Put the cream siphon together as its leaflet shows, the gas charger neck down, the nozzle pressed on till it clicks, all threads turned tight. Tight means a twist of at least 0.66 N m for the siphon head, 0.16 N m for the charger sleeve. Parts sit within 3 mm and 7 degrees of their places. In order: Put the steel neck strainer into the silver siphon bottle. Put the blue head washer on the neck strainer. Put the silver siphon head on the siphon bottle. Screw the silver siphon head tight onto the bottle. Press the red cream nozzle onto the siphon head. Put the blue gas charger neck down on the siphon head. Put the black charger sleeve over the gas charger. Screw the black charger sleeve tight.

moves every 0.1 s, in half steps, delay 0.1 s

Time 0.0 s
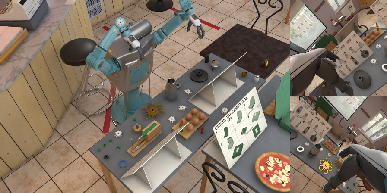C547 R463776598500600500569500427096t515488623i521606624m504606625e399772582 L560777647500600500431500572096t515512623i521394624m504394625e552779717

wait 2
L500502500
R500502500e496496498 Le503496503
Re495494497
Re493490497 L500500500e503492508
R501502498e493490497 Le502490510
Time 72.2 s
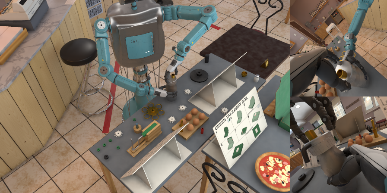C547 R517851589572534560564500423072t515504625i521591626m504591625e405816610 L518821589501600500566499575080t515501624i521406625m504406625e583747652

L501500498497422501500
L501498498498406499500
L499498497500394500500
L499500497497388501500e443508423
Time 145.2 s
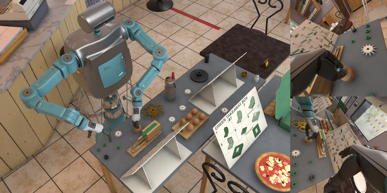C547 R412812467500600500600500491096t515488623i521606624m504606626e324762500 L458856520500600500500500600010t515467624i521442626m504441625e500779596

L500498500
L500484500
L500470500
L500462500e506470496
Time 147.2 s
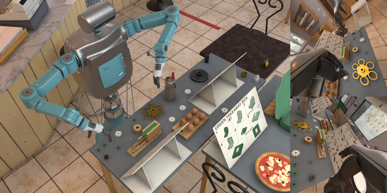C547 R412812467500600500600500491096t515488623i521606624m504606626e324762500 L496808569502600499520500598009t514466624i522444625m504441625e523745660

L565460578500508500500
L548482558502506501500
L530502536
L515510516
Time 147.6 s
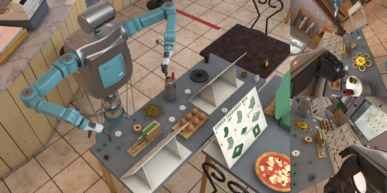C547 R412812468500600500600500491096t515488623i521606624m504606626e324762500 L509801585503600499525501597009t514466624i522444625m504441625e518750679

Lt502491498i499506498
hold
L500500500501500498500
Li499506498m500504498
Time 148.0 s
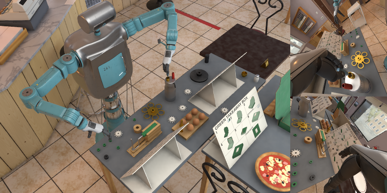C547 R412812467500600500600500491096t515488623i521606624m504606626e324762500 L510802587502600500526500597009t515467624i522444625m504442625e518751681

L500500500
hold
hold
R517504516506500501500
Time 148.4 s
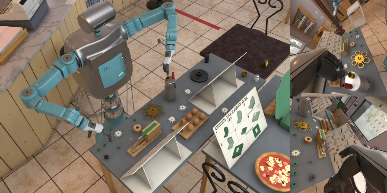C547 R412812467500600500600500491096t515488623i521606624m504606626e324762500 L511802587503600500526499597009t515467624i522444625m503442625e518751681

R536510536512502499500
R557516557519504498500
R568518571525506498500
R578520580529506498500
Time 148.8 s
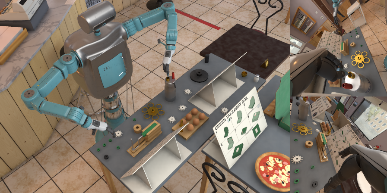C547 R418814474501600508599500490096t515488623i521606624m504606626e328763498 L511802587503600500526499597009t515467624i522444625m503442625e518751681

R582522584530506496500
R583524587529506494500e556516479
R581524586529506494500
R581522586529506494500 Lt500490497m501504498
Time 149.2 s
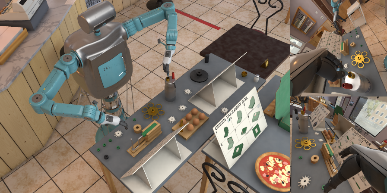C547 R435818492504596528599501485096t515488623i521606624m504606626e339767493 L511802587503600500526499597009t516467624i522444625m503442625e518751681

R581524586529506494500
R583524587529508494500
R581524586529508494500e571532495
R581524586530506492500e573532499
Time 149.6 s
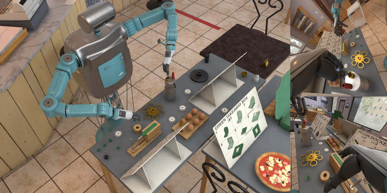C547 R452823511509588547598500481096t515488623i521606624m504606626e352773491 L511802587503600500526499597009t515467624i522444625m504442625e518751681

R581524586530506492500
R581524586530508492500
R581524586528508491500
R581524586528508491500
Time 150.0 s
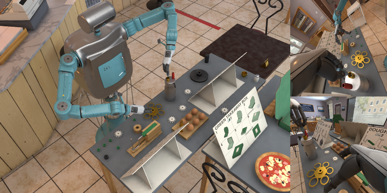C547 R470827529515575565597501476096t515488623i521606624m504606626e368781491 L511802587503600500526499597009t515467624i522444625m504442625e518751681

R581524586528506491500e577550533
R581524586528506491500e577550542
R583526587528508491500e575556552
R583528587528508491500e571566566
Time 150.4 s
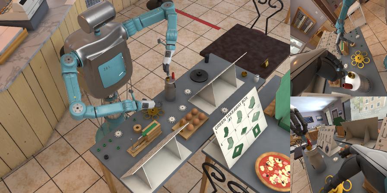C547 R484831546521561576596501473096t515488623i521606624m504606626e384791498 L511802587503600500526499597009t515467624i522444625m504442625e518751681

R580532583527508490500e564574580
R577536577525508489500e555580596
R567542566522508490500
R542546542514506493500
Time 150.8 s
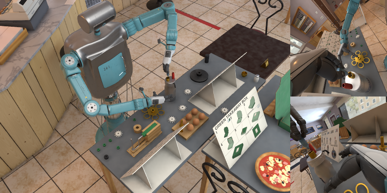C547 R501836564528543586595501469096t515488623i521606624m504606626e398806515 L511802587503600500526499597009t515467624i522444625m504442625e518751681

R517546516
R504532502
hold
hold
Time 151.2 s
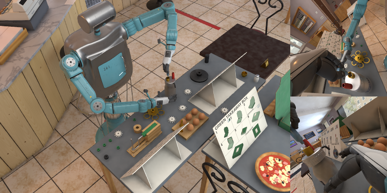C547 R509845572532534588594500466096t515488623i521606624m504606626e401816529 L511802587503600500526499597009t515467624i522444625m504442625e518751681

hold
hold
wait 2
L500502500499500502500
L502504501501500503500
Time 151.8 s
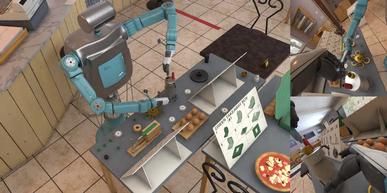C547 R509845572532535588594500466096t515488623i521606624m504606626e401816529 L511802587503600500526499597009t515467624i522444625m504442625e518751681

L502508501502500505500
L503510499502500505500
L501512498502500505500
L501512498
